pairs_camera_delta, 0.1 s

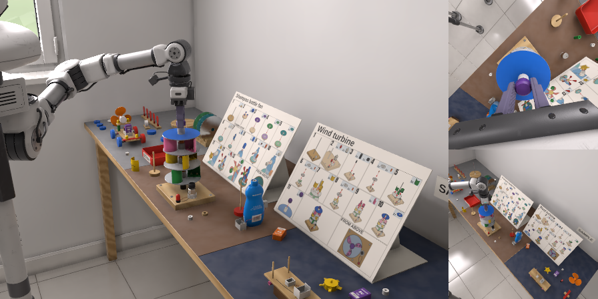R -137 -85 1497, 0 94 35, 0 -35 94, 29. Base. Camera 698, 0 -94 -35

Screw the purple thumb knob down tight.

position x=+1 y=+0 z=+0 rotation rx=+0.0 ry=-0.1 rz=-0.1 grip=-6 | base forward=+0 left=+0 turn_left=+0.0
